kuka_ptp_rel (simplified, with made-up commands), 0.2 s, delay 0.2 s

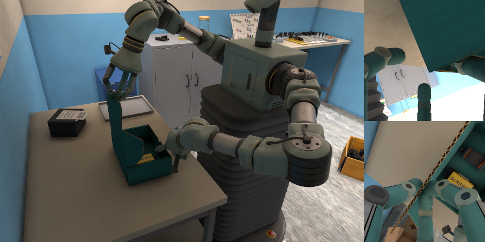R joints 120 4 -102 73 -110 97 37, 599 28 275, 40 0 -92, -92 -1 -40, 0, tips 0 -11 147, 5 5 146, -5 5 146. L joints 85 51 -97 117 -83 45 41, 433 68 63, 1 -74 -67, 100 1 0, 52, tips 0 34 146, 29 -17 147, -29 -17 147. Torso joints 273. Base. Camera 726 757 602, -38 -78 -50, -91 42 3

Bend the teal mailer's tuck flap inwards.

R: PTP_REL {A1 -0.13, A2 0.13, A3 0.09, A4 0.23, A5 -0.21, A6 -0.41, A7 0.15}
R: GRIP(24.1)
L: GRIP(51.4)
